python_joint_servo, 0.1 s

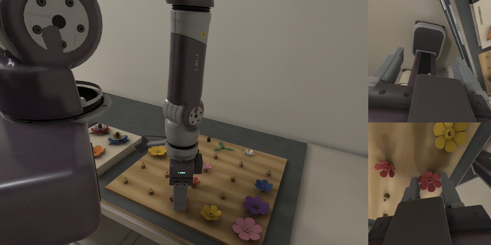R joints 71 16 80 86 -1 -2 41, 131 -397 48, 0 1 -100, -93 36 1, 42. L joints -29 23 4 123 0 30 29, 349 29 276, 0 0 -100, 0 -100 0, 94. Torso joints 841. Base. Camera -285 -218 469, 82 -36 -44, -39 -92 4
right.servo_j([1.243, 0.286, 1.401, 1.500, -0.019, -0.036, 0.714])
right.gripper.move(0.042)
left.servo_j([-0.504, 0.397, 0.071, 2.151, -0.002, 0.523, 0.505])
left.gripper.move(0.094)
torso.move(0.841)
base.move(0.000, 0.000, 0.000)

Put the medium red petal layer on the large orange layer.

right.servo_j([1.244, 0.199, 1.437, 1.511, -0.017, 0.003, 0.711])
right.gripper.move(0.041)
left.servo_j([-0.503, 0.395, 0.071, 2.152, -0.001, 0.523, 0.504])
